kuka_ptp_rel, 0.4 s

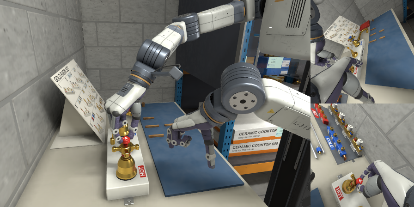R joints 74 -2 -95 54 55 -46 41, 657 130 155, 0 0 -100, 87 50 0, 8, tips 16 31 124, 15 62 125, 7 45 63, -10 43 56, -22 42 51. L joints 14 23 -10 104 52 -84 -41, 497 186 127, 0 0 -100, -50 87 0, 96, tips 15 13 123, 24 -106 124, 6 -106 125, -10 -40 66, -21 -39 60. Torso joints 899. Base. Camera 680 586 416, -20 -92 -35, -98 21 2

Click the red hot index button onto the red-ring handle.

R: PTP_REL {A1 -0.78, A2 0.88, A3 0.14, A4 0.68, A5 -0.96, A6 1.61, A7 0.77}
R: GRIP(0.0)
R: SET_ring({ring_x 0.1, ring_y -0.1, ring_z 1.3})
R: SET_little({little_x 0.6, little_y -1.0, little_z 1.0})
L: PTP_REL {A1 -0.01, A2 0.03, A3 0.05, A4 -0.05, A5 0.07, A6 0.02, A7 -0.07}
